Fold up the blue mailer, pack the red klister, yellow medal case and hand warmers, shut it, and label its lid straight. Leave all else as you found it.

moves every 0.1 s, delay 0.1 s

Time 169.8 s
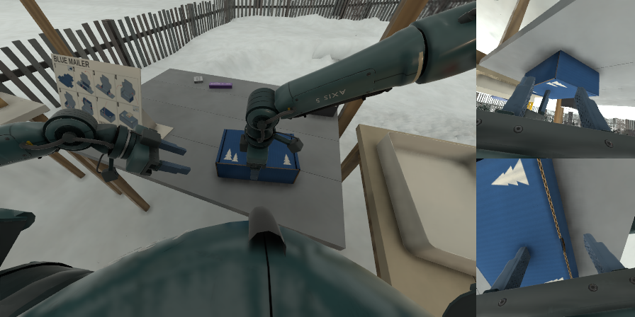C549 R514597328503598518485518403080e575506299 L464584320566570526463500593060e369540261 E507549

R501468500499500500460e506483490 L511501530488482510500
R504460504501500500500e510481488 L513500537486478512500
R510465509503500499500e512485488 L512500536486477512500
R523478522507500499500e516490489 L512500536486476512500
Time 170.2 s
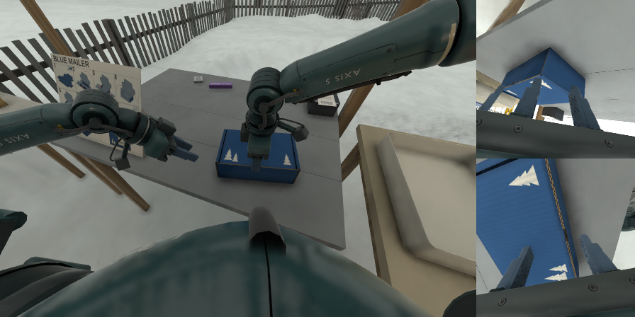C549 R515587328503598518485518403065e577501295 L467584330552581527445507583037e375543277 E507549

R536491534511501498500 L512501534486477512500
R545499541513502497500 L512501534486477512500
R548501544515502497500 L512500534486477512500
R548501545515501497500 L512500533486477512500
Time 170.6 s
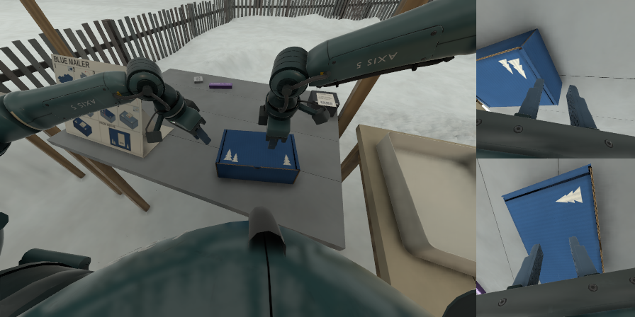C549 R528581341506595531485532406040e585499291 L472585345528593522419511558035e391543300 E507549

R547501544515501497500e525515495 L512500532486478511500
R547501544515501497500e528523496 L512499532486478511500
R548502544515502497500e527527497 L512499530487479511500
R548500544515502497500e523524496 L508499519492487507500
